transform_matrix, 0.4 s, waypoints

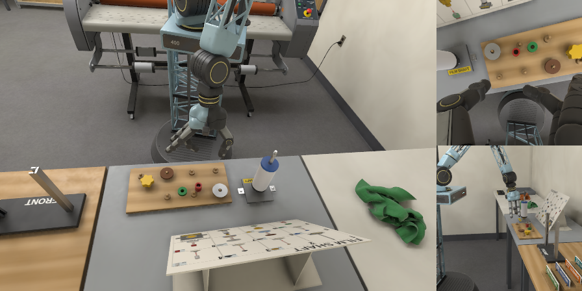R 605 159 130, 21 7 -98, 3 -100 -7, 64, tips 0 -51 176, 30 123 159, 0 37 164, -30 123 158. Base. Camera 1073 194 701, -66 0 -75, -13 99 11
matrix: 0.978 0.028 0.206 0.605 0.013 -0.997 0.073 0.159 0.208 -0.069 -0.976 0.130; gripper: 0.064; thumb: 0.000 -0.051 0.176; index: 0.030 0.123 0.159; middle: 0.000 0.037 0.164; ring: -0.030 0.123 0.158
base: 0.000 0.000 0.000

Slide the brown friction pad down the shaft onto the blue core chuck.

matrix: 0.942 -0.325 0.083 0.616 -0.326 -0.945 -0.003 0.092 0.080 -0.024 -0.997 0.107; gripper: 0.053; thumb: 0.000 -0.039 0.160; index: 0.030 0.125 0.157; middle: 0.000 0.036 0.162; ring: -0.030 0.125 0.157
